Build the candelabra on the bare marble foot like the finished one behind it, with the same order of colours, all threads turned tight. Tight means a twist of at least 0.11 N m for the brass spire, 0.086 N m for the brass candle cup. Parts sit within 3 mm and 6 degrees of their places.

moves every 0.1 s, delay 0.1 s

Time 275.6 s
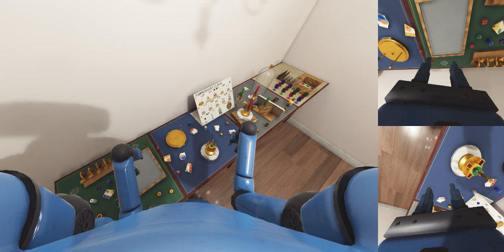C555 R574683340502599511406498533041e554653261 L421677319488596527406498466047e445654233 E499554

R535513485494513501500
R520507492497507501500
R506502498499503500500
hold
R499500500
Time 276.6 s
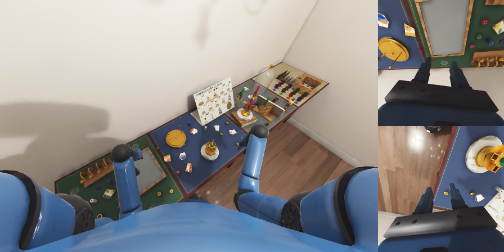C555 R583688336501600505411499545041e556653262 L421677319488595527406498466047e445654233 E499554

R500521500e500521500 L499522500e500521499
R500525500e499521498 L499526500e501520497
R500525500e499520498 L500524500e501520498
R500520500e500520500 L501519500e500520499
R500518500e500520500 L500518500e500520500
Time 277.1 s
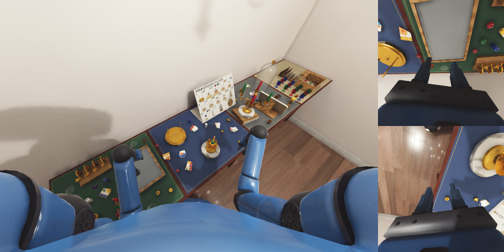C555 R583689336501600505411499545041e556653261 L421679319488596527406498466047e445654232 E499554

R500519500e500520500 L500519500e500520500
R500519500e500520500 L500519500e500520500
R500517500e500520501 L500517500e500520501
R500511500e501518502 L500511500e500519503
hold
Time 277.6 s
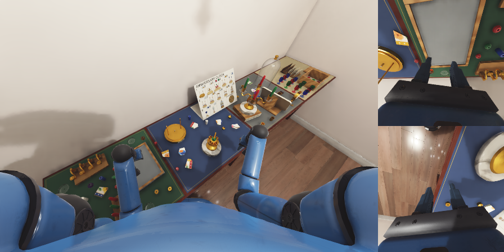C555 R583687336501600505411499545041e556653262 L421677319488595527406498466047e445654232 E499554

hold
hold
hold
hold
L496507516499500500500
L492514534498499500500
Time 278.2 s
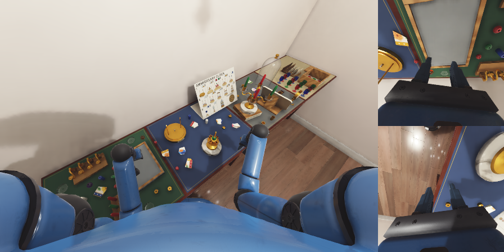C555 R583687336501600505411499545041e556653262 L421677320488596527406498466047e444654236 E499554

L489518546
L487520552499499499500
L487521554500498499500
L487521555502498500500
L487520555502498500500
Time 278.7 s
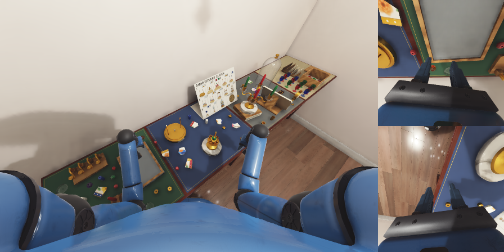C555 R583687336501600505411499545041e556653261 L415688347488596524407498463047e438653260 E499554

L487519554502498499500
L489516547502498499500
L491512536502498500500
L495505520502499500500
hold
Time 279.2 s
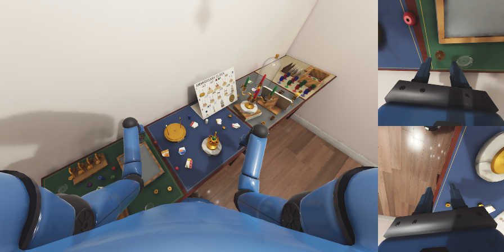C555 R583687336501600505411499545041e556653261 L409697372488596526408499460047e434647279 E499554

L500499500
L500500499
L500501500
L500507501
L500513501
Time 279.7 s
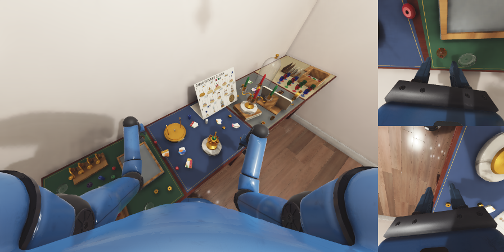C555 R583687336501600505411499545041e556653262 L409697373488595527408500460047e434647280 E499554

L500516500
L500518499
L500517500
L500515500
L500510500
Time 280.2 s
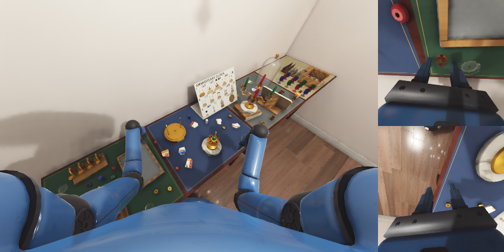C555 R583687336501600505411499545041e556653262 L409707373488596527408500460047e434647280 E499554

L500506500
L500503500
hold
hold
L500499499500500500479
hold
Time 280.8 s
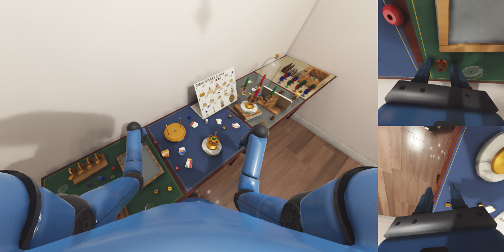C555 R583687336501600505411499545041e556653262 L409709373488596527408500460047e434647279 E499554

L500500500
hold
hold
hold
hold
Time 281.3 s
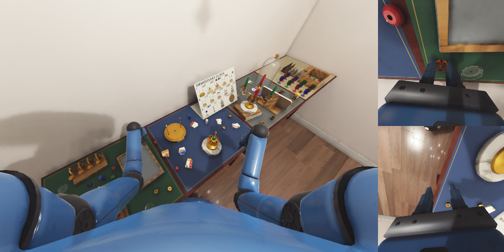C555 R583687336501600505411499545041e556653262 L409709373488596527408500460028e434647279 E499554

hold
L500484500
L501467501
L506459503501502500500
L514457506501504499500
L528460514502506498500
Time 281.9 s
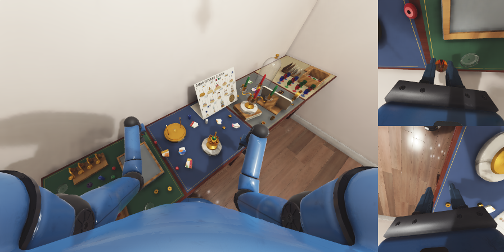C555 R583687336501600505411499545041e556653262 L412693375490595529407501463028e435647280 E499554

L540465522503509498500
L547470524504511498500
L550472524504512498500
L552475522504513498500
L553476520503515498500
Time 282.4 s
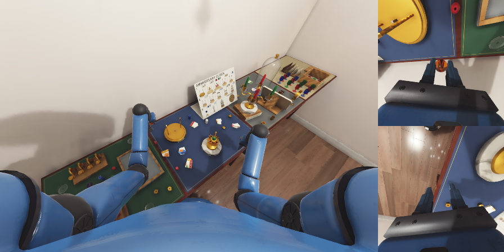C555 R583687336501600505411499545041e556653262 L438676387500593536402506483028e440643289 E499554

L554477514502518499500
L556478508500521501500
L557481497497524502500
L558483488495526502500
L556485480494527502500
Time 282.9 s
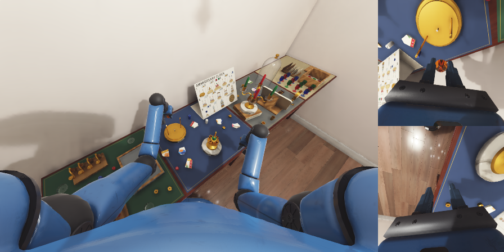C555 R583687336501600505411499545041e556653262 L469665388513594531403505525028e450638296 E499554

L554486474493526503500
L553486472493525503500
L553487471493526502500
L553488471495526501500
L553489472498525500500
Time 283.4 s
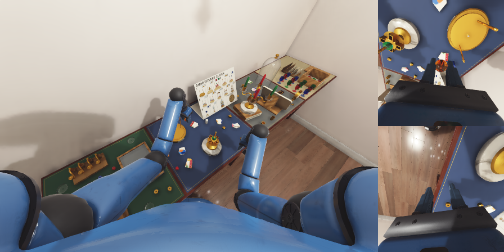C555 R583687336501600505411499545041e556653262 L500657372519598511427506569028e463634298 E499554

L553489474501524498500
L554490474503524497500
L555494474504524497500
L553498475505522497500
L546502479505519497500
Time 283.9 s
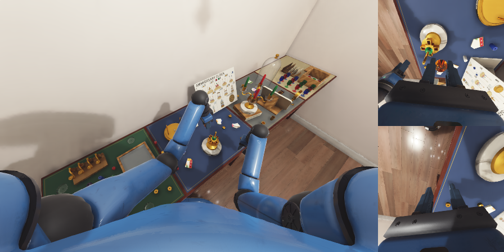C555 R583687336501600505411499545041e556653262 L530653358526596507466503594028e475632294 E499554

L535505484504514498500
L519504491502507499500
hold
hold
hold
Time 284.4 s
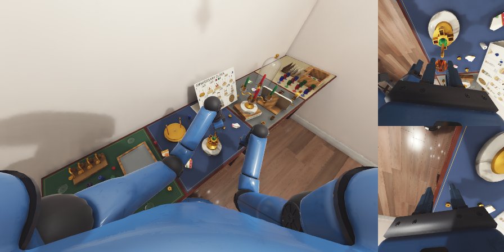C555 R583687336501600505411499545041e556653262 L539655353529596507479500598028e478632292 E499554

hold
hold
L499503499
L498506499
L498506500
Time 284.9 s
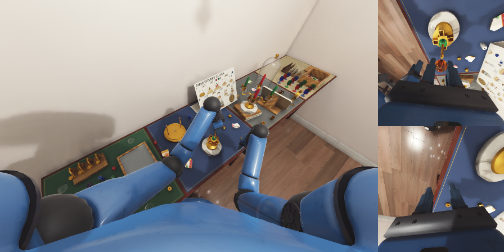C555 R583687336501600505411499545041e556653262 L539656353529596507478500598028e478633291 E499554

L499506500
L500507500
L500509500
L500516500
L500525500
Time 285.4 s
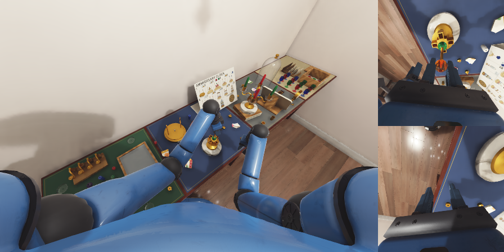C555 R583687336501600505411499545041e556653262 L539662353529596506478500598028e477634290 E499554

L500528500
L500528500
L500518500
L500508499
L500503500
